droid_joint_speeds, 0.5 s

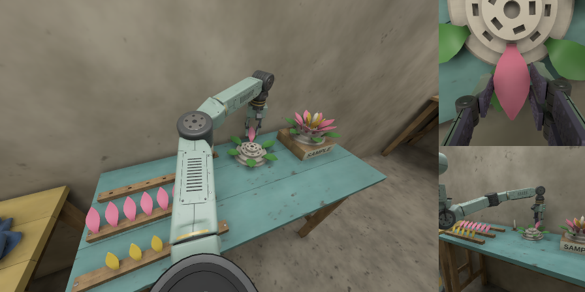R joints 0 103 88 59 82 98 138, 791 -328 922, 3 1 -100, 30 95 2, 37. Torso joints 611. Base. Camera 238 -20 1349, 74 -18 -65, -24 -97 0

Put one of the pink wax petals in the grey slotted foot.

[-0.02, -0.02, 0.01, 0.03, 0.01, -0.02, -0.02, 0.70, 0.000, 0.000, 0.000, 0.000]
